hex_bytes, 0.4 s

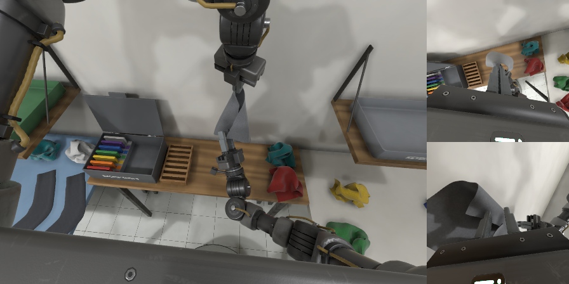R 40 530 416, -26 -61 75, -61 -50 -61, 28. L 69 337 431, 9 94 34, 84 11 -53, 2. Base. Head 6 54. Camera 778, 0 81 58, 100 0 0

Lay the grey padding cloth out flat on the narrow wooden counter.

8067FE839800800800BF5800800800800800800FF8800800800800800
